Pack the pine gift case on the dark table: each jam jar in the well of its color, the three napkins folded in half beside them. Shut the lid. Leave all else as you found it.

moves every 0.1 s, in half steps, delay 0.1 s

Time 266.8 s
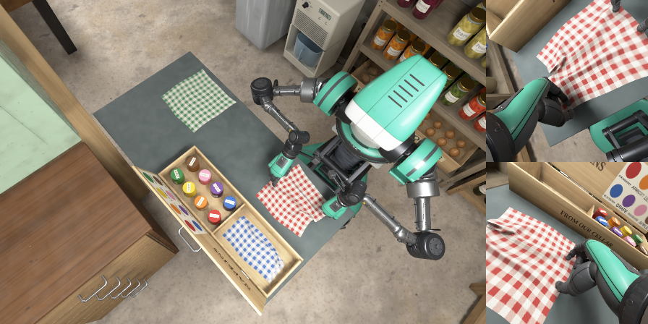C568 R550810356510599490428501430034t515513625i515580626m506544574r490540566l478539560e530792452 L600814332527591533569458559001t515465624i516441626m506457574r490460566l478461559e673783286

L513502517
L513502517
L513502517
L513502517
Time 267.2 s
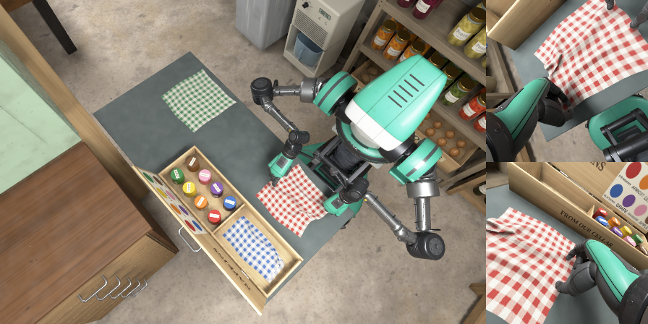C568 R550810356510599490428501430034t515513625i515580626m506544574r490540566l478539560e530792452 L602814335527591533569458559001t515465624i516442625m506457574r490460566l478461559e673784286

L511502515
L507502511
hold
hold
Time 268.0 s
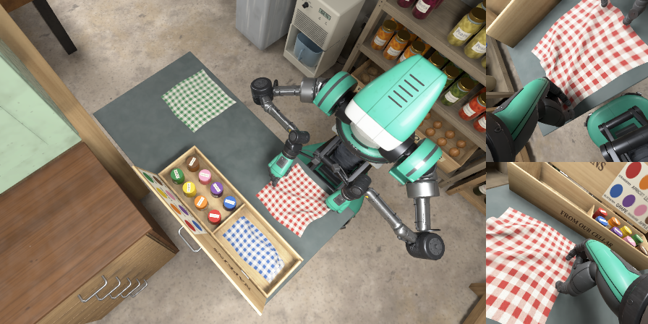C568 R550810356510599490428501430034t515513625i515580626m506544574r490540566l478539560e530792452 L604814338527591533569458559001t515465624i516442625m506457574r490460566l478461559e673784286

L514502505
L512502505
L508502505
hold
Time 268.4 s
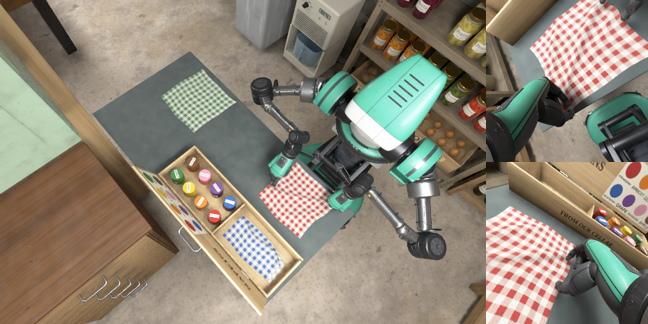C568 R550810356510599490428501430034t515513625i515580626m506544574r490540566l478539560e530792452 L606814339527591533569458559001t515465624i516442625m506457574r490460566l478461559e675784286

hold
hold
R502502498 L504494500t500506500i499493500
R504506494 L502486500t500511500i499486499
R506506494 L500474498t500516500i499481499e496476498
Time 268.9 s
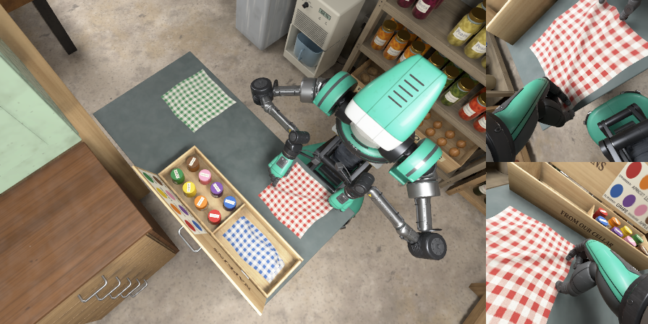C568 R550811356510599490428501430034t515513625i515580626m506544574r490540566l478539560e530793451 L607814339527590533569458559002t515466624i516441625m506457574r490460566l478461559e675784286

R504506496 L494466496498500502500t500517500i500483500e496462496
L481468485493500510500e498468496
R502500500 L466478474489500517500
L456488463486500523500
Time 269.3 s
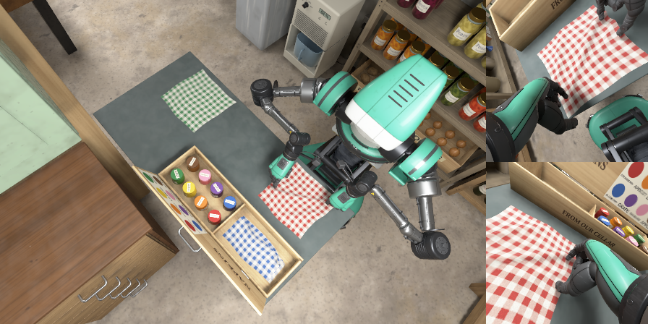C568 R551812355510599490428501430034t515513625i515580626m506544574r490540566l478539560e530793450 L604807337523593530571463560032t515485624i515420625m506457574r490460566l478461559e674778286

L450492461486500525500
L450498461484498525500
L452500461484498527500
L454500463484500525500
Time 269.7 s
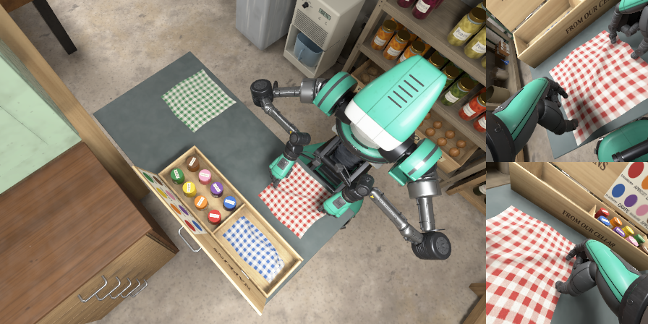C568 R551812355510599490428501430034t515513625i515580626m506544574r490540566l478539560e530794450 L593806328506598520575483564033t515486624i515420625m506457574r490460566l478461559e675778285

L460502467486500523500
R500500500 L473514478491500515500
L487524489495500510500
L494522496
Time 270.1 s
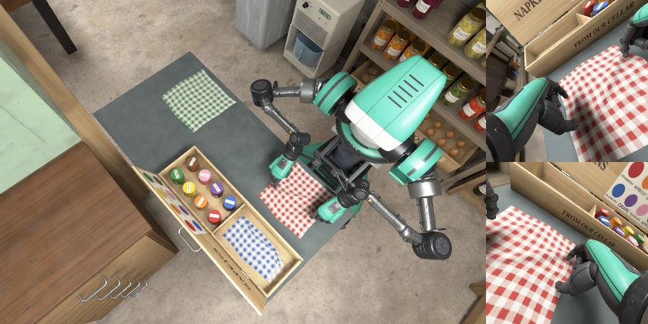C568 R551812355510599490428501430034t515513625i515580626m506544574r490540566l478539560e530794450 L586807322494599512577497564033t515486624i515420625m506457574r490460566l478461559e677780286

L500516500
L500508500
L500502500
hold
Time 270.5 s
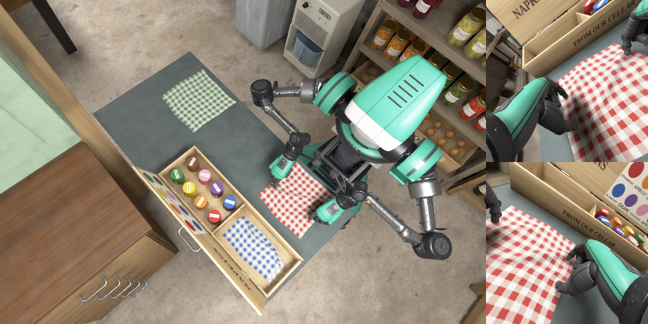C568 R551812355510599490428501430034t515513625i515580626m506544574r490540566l478539560e530794450 L585811322491599511577499564033t515486624i515420625m506457574r490460566l478461559e678782286

hold
R502504500 L502502500
R504508500 L502506500
R506510500 L500510502498498500500
R508510499 L500512502
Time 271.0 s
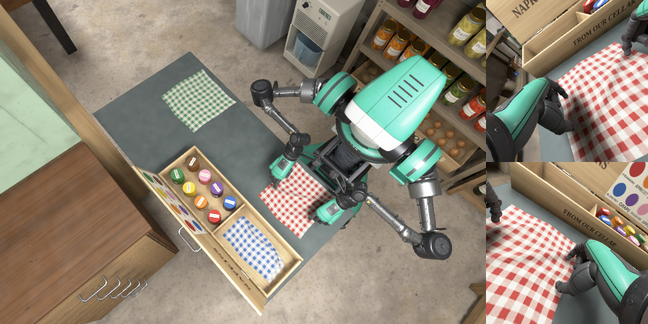C568 R551813355510599490428501430034t515513625i515580626m506544574r490540566l478539560e530794450 L585812322491599511577499564033t515486624i515420625m506457574r490460566l478461559e679782286

R506510498 L500510502
R504508500 L500508500
hold
hold
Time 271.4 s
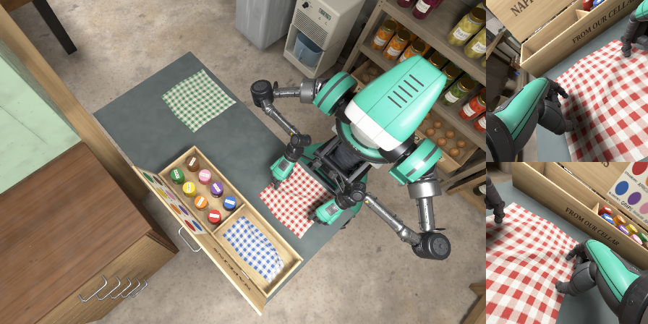C568 R552815355510599491428501430034t515513625i515580626m506544574r490540566l478539560e531795450 L585814322491599510576500565033t515486624i515420625m506457574r490460566l478461559e678783286

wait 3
R502502500 L502502500
R502504500 L502504500
R500504500 L500504500
R500504500 L500504500
R500506500 L500506502
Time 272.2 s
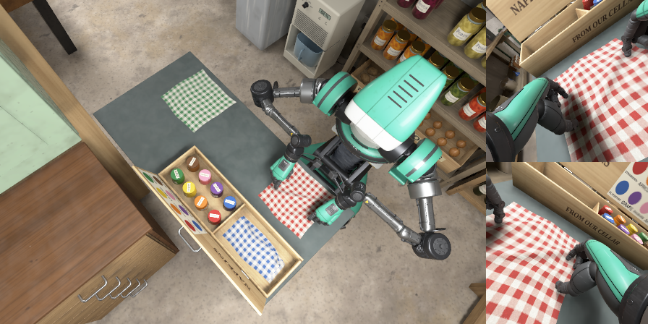C568 R552815355510599490428501430034t515513625i515580626m506544574r490540566l478539560e531795450 L585815322491599510576500565033t515486624i515420625m506457574r490460566l478461559e679784286

L500506500
L500508500
L500506500
hold
hold
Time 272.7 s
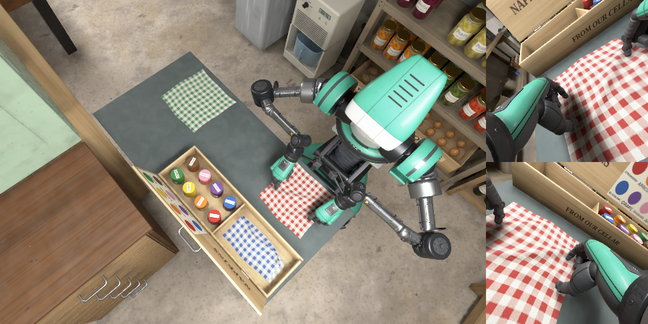C568 R552815355510599490428500430034t515513625i515580626m506544574r490540566l478539560e531795450 L585815322491599510576500565033t515486624i515419625m506457574r490460566l478461559e679784286

Rt500505500i500495500 Lt500493500i499506500
Rt500511500i500489500 Lt500488500i499511500
Rt500512500i500488500 Li500512500
Rt500505500i500494500 Lt501490499i501507499
R500506500t501518496i502482496m500500498r500500499l500501499 Lt502473493i503522494m500500497r500500497l501500498
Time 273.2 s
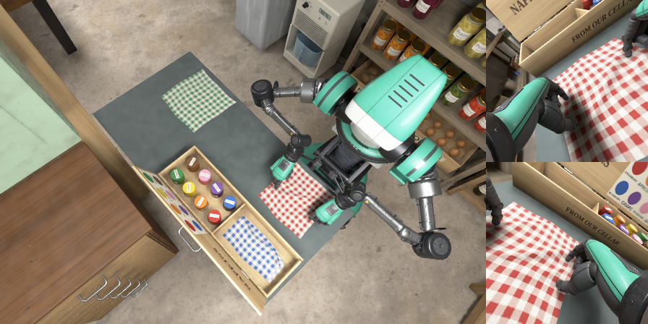C568 R552815355510599490428500430027t515518625i515576626m506544574r490540566l478539560e531795450 L585815322491599510576500565027t515484625i514426626m506457574r490460566l478461559e679784286

Rt502533490i504468489m500500497r500500497l501500497 Lt504458485i505534486
Rt504543483i506460482m500500497 Lt504457483i505534485m500500497r500500497l501500497
Rt503533485i505472486m500500497r500500497l501501497 Lt503475489i503520490m500500497r500500497l501500497
Rt502520492i503484493m500500497r500500497l501501497 Lt501482493i501514494m500500497r500500497
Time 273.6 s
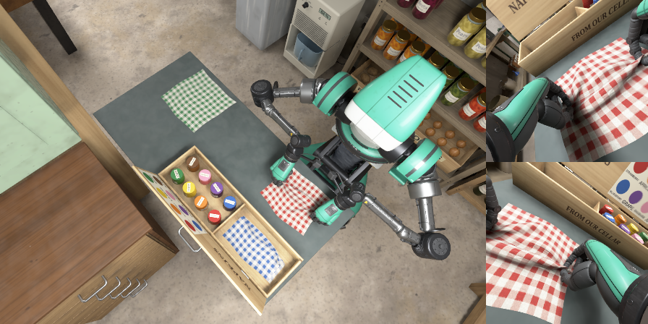C568 R552816355510599490428501430000t517538620i517553620m506544572r490540563l479539558e531796450 L585816322492599510576500565000t517461620i519446620m506457571r490460563l479461557e679784286

Rt500512496i501490497m500500497 Lt501489497i500509498m500500497r500500497l500500498
Rt500506499i500496500m500500497r500500497l500500498 Lt500495499i499505499m500500497r500500497l500500498
Rt499499501i499502502m500500497r500501497l500500498 Lt499498500i497501500m500500497l500500498
Rt499499501i499503502m500500497l500500498 Lt499499501i498500501m500500497r500499497l500499498
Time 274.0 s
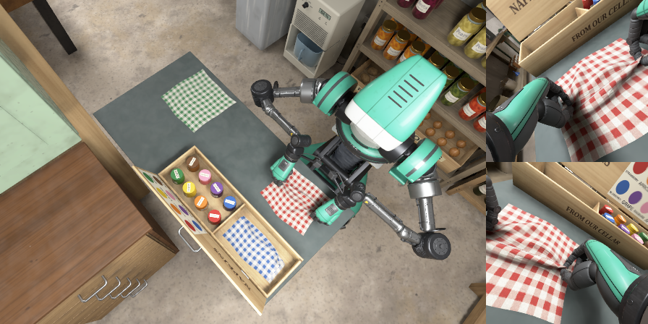C568 R553816355510599490428501430000t516538621i517554622m506544568r490540560l479540555e531795451 L585816322491599510576500565000t516460621i518446622m506457568r490460560l479461554e679784286

Rm500500497r500501498l500501498 Lt500501501i499498501m500500497
Rt499500501m500500499r500501499l500501499 Lt500503502i499497502m500499498l500499499
Rt499499501i499502501m500500501r500501501l500501501 Lm500499500r499499500l500499500
Rt499498501i499503501m500500502l500500502 Lt499504502i499496502m500500503r499499502l500500501
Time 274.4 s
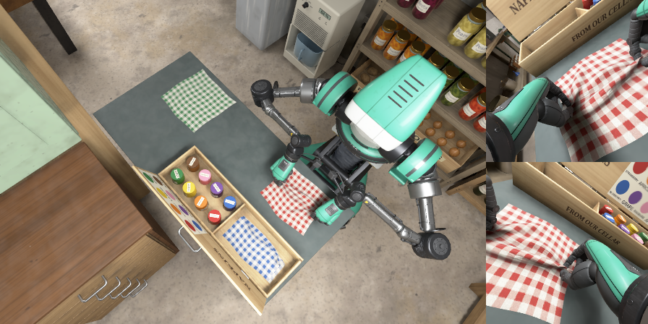C568 R552816355510599490428501430000t516537623i516555624m507544565r490541558l479541552e531795451 L585815322491599510576500565000t516460622i516445623m506456564r490459557l479460552e679784286

Rm500500503r500500503l500499503 Lm500500504r500500503l500500503
Rm500500503r500499503 Lm500500504r500500503
Rt499497501m500500503l501499502 L500504500m500500504r500501503l501501503
Rm500500503r500499502l501500502 Li500497501r500500503
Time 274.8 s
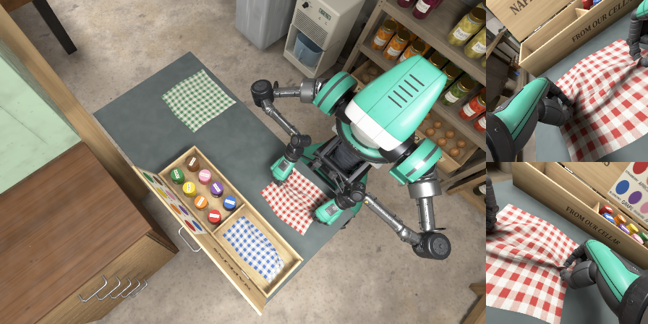C568 R552816355510599490428501430000t516537623i516556624m507544568r490541561l478540555e531795451 L585815322491599510576500565000t516460623i516444624m506456568r490459560l478460555e679784286

Rt499502500i500498500 Lt500499500i500502500
Rt500506498i501494498m500500499r499500499l500501499 Lt500495498i501506498m500500498r500499499l500499499
Rt500507498i501493498m500500497r500500497l500500498 Lt500494498i501507498m500500497r500500497l500500498
Rt500507498i501492498l500500498 Lt500493498r500500497
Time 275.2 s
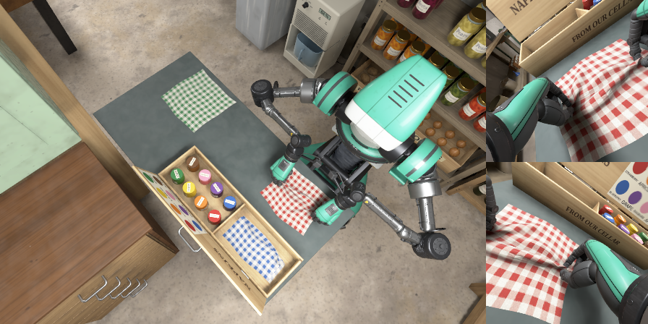C568 R552816355510599490428501430000t516538623i516556624m507544570r490541562l479540557e531795451 L585815322491599510576500565000t516460623i516445624m506456570r490459563l479460556e679784286

Ri501493498m500500497r500501497l500501498 Lm500500497r500500497l501499498
R500500500t500507498m500500497r500501497l500501498 L500500502m500500497r500499497l501499498
R500496500i501492497m500500497l500501498 L500498500i501507498m500500497l500499498
R500492500m500500497r500501498l500501498 L500494500m500500497r500499498l500500498
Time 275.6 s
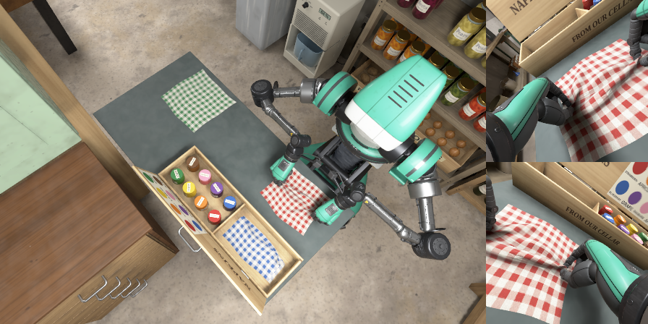C568 R552816355510599490428500430000t516539623i516555624m507544567r490541559l478541554e531795450 L585815322491599510576500565000t516459623i516445624m507456566r490459559l479459553e678784286

R502490500t500505499i501495499l500501498 L502488500t500493498m500499498r500499498l500499498
R502486500t499501500i500499500m500501499 L502486502i501508497
R500484500m500500501r499500501l501499501 L500484500t500492497m500499499l500499499
R500482502t499502499i500498499m500500502 L500482500r499499499
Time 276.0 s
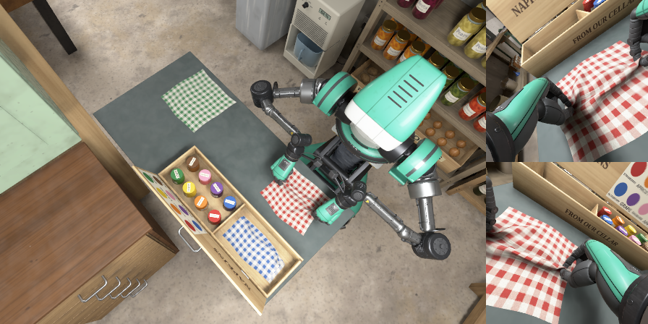C568 R552813355510599490428501430000t516539623i516554625m507544564r490542557l478542551e530795449 L585813322491599510576500565000t516460623i516445624m507455563r490457556l478458551e678783286

R500486502r500500502l501499502 L500486500
Rm500500502
Rr500500501
Rt500502500
hold
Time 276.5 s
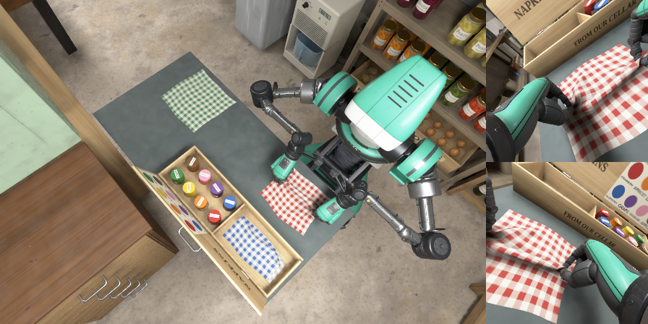C568 R552811355510599490428501430000t516539623i516555624m507544566r490542559l479541553e530794449 L585811322491599510576500565000t516460623i516446624m507455563r490457556l478458551e678782286

R500498500 L500498500t500496499i501504499m500501501r500501501l500501501
R500494500 L500496500t499509501i499491501m500500502r500502503l501502504
R500490500 L500494500t500521501i499480501m500503507r500503508l501501505
R502486500 L502494502t499524501i498477501m500501507r500501505l501501505
R502484500 L502492502i499484500r500501503l500501503
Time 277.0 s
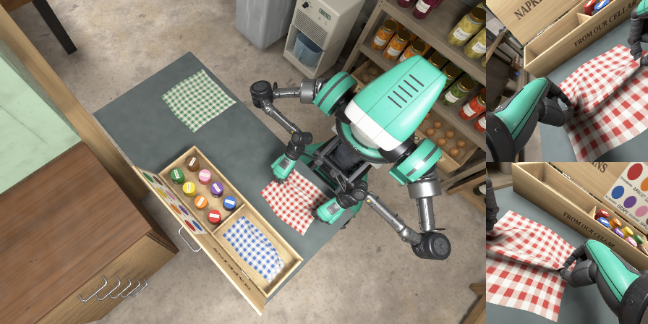C568 R552810355510599490428501430000t516539624i516555624m507544567r490542559l479541553e530794448 L585810322491599510576500565005t515467624i516438625m507456565r490459559l478460554e677782286

R500484500 L500490502t500508500m499499506r500500502l500500502
R500484500 L500490500l500500502
R500484500 L500490500r500500502
R500486500 L500492500m500500501r500500502
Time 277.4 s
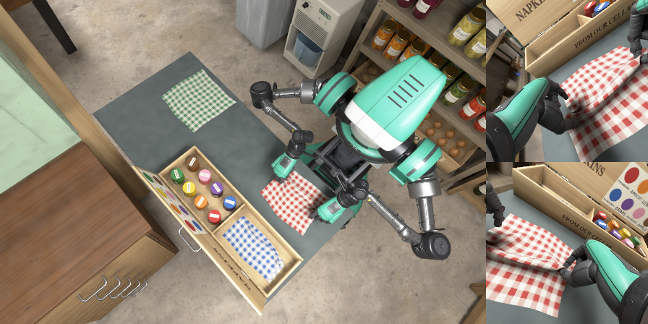C568 R552807355510599490428501430000t516539624i516555624m507544567r490542559l479541553e529793447 L585809322491599510576500565029t515484624i515423625m506457573r490460563l478460557e677782286

R500490500 Lr500500502l501500501
hold
L502498500
Ll500501501
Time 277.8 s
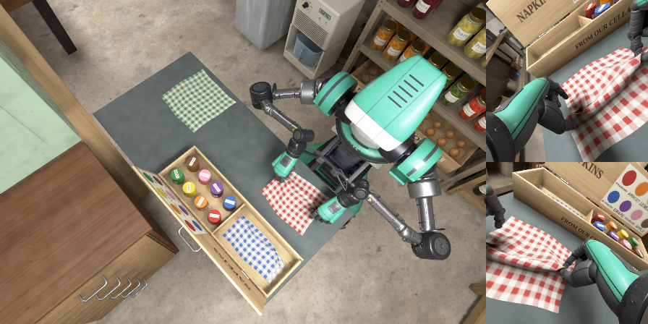C568 R552805355510599490428501430000t516539624i516555624m507544567r490542559l479541553e529792446 L585808322491599510576500565030t515484624i515422625m506456574r490460566l479460559e677781286

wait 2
L500502504
L500506506
L499510508502500500500
L497514508
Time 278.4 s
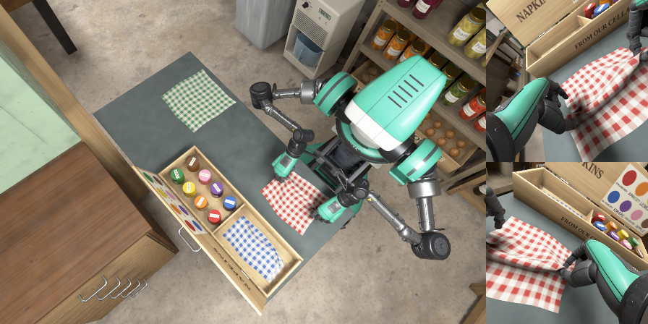C568 R552805355510599490428501430000t516539624i516555624m507544567r490542559l479541553e529792446 L585808322491599510576500565030t515484624i515422625m506456574r490460566l478461560e677781286

L498516506
L498516504500502500500
L498518502
L498518498
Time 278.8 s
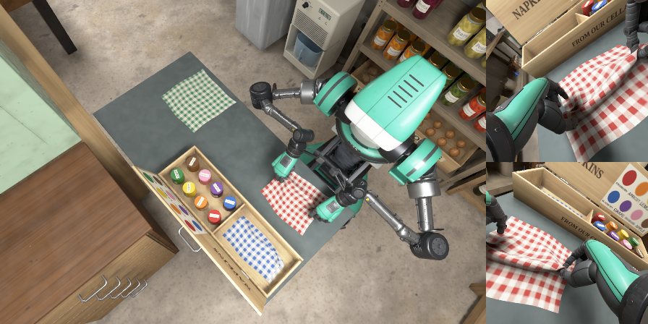C568 R552805355510599490428501430000t516539624i516555624m507544567r490542559l479541553e529792446 L585811324491599511576499565030t515484624i515422625m506456574r490460566l478461560e676783286

L498512498
L500506500
L500502500
hold
